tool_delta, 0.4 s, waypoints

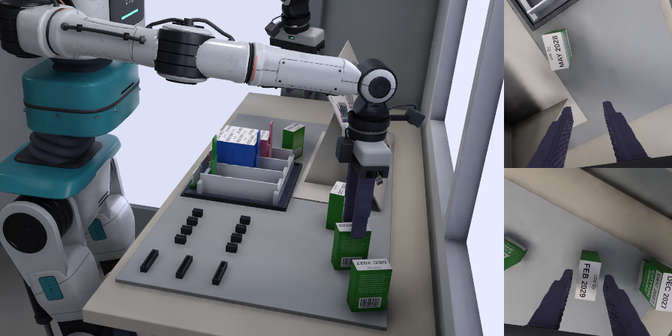R 207 532 939, 0 100 0, 11 0 -99, 45. L 143 468 1502, 14 97 20, -82 -1 57, 44. Base. Camera 632, 2 42 91, 100 -5 0

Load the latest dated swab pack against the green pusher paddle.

R500500522500500500500 L500500500 B500500500
